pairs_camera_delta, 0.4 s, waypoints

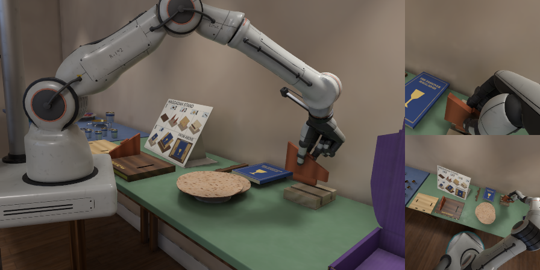R 337 80 1012, -25 86 44, 76 -11 64, 7, tips 21 52 176, 34 80 178, 9 81 178, -14 58 83, -30 58 75. Base. Camera 419, 4 -98 -20

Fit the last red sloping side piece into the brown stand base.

position x=-44 y=-37 z=-25 rotation rx=-0.1 ry=-0.2 rz=+0.2 grip=-7 thumb thumb_x=+2 thumb_y=+11 thumb_z=-3 index index_x=-1 index_y=-6 index_z=-2 middle middle_x=+0 middle_y=-6 middle_z=-3 ring ring_x=-1 ring_y=+2 ring_z=-3 little little_x=+0 little_y=+1 little_z=-3 | base forward=+0 left=+0 turn_left=+0.0
